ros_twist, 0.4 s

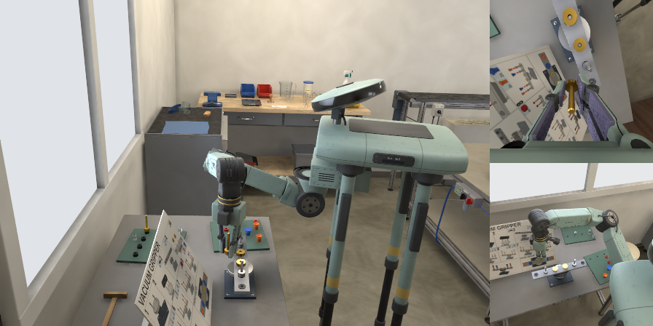R 428 425 196, 0 -1 -100, -99 15 0, 20. Base. Camera 183 1428 860, 19 -91 -36, -98 -21 4

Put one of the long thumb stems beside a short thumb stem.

twist: {linear: {x: -0.113, y: 0.071, z: -0.086}, angular: {x: 0.01, y: 0.01, z: 0.62}}
gripper: {position: 0.000}
cmd_vel: {linear: {x: 0.000, y: 0.000}, angular: {z: 0.000}}
